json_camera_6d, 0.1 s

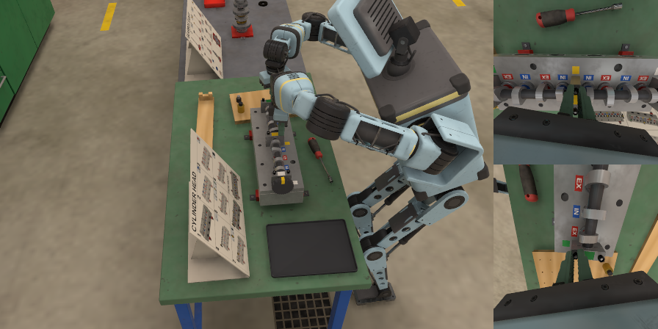R 111 -260 1707, 4 69 72, -92 30 -24, 9. L 124 -121 1573, 4 69 72, -15 72 -68, 9. Base. Camera 1229, -4 -69 -72
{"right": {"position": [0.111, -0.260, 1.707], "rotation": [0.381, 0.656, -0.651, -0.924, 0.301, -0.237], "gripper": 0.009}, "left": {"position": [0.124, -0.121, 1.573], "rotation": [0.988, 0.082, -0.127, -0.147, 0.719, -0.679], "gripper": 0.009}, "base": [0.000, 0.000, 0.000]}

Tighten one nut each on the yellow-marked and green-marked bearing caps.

{"right": {"position": [0.111, -0.261, 1.708], "rotation": [-0.131, 0.722, -0.679, -0.990, -0.065, 0.122], "gripper": 0.000}, "left": {"position": [0.124, -0.121, 1.574], "rotation": [0.788, 0.425, -0.445, -0.614, 0.586, -0.528], "gripper": 0.000}, "base": [0.000, 0.000, 0.000]}
